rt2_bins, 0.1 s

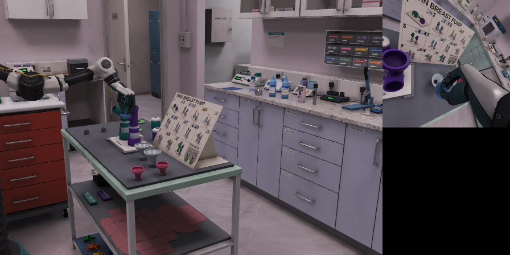R 384 -741 233, -9 3 -100, 38 -92 -6, 4, tips 16 36 124, 24 53 125, 6 57 125, -10 42 56, -22 41 51. Base. Camera -964 -1844 613, 84 47 -26, 49 -87 0

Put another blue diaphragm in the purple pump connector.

0 142 134 138 129 126 138 255 128 128 128 128 128 128 128 128 128 128 128 128 128 128 128 128 128 128
